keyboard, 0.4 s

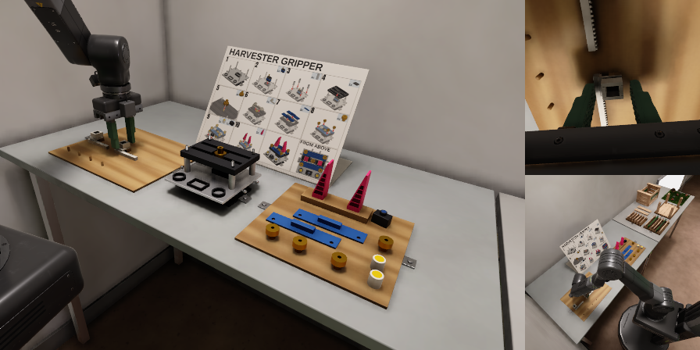R -344 368 824, 0 100 0, 51 0 86, 40. Base. Camera 399, 3 47 88, 100 -7 0

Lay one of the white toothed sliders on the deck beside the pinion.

> f2
